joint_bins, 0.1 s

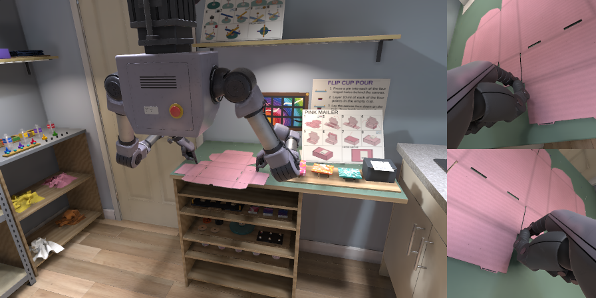R joints 5 26 93 -132 81 108, 436 -265 844, 7 -22 -97, 34 92 -19, 0, tips 33 78 96, 26 102 125, 5 44 75, -11 40 66, -27 37 61. L joints 8 15 93 -143 84 110, 458 196 843, 7 21 -97, -36 92 18, 0, tips 33 -78 95, 26 -107 124, 5 -44 74, -11 -40 66, -27 -37 60. Torso joints 741. Base. Camera -843 -442 1448, 89 28 -36, 29 -96 -4

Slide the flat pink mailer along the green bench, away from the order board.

126 126 132 126 129 130 0 128 128 128 128 128 128 128 128 128 128 128 128 128 128 128 123 133 133 133 126 129 0 128 128 128 128 128 128 128 128 128 128 128 128 128 128 128 128 128 128 128
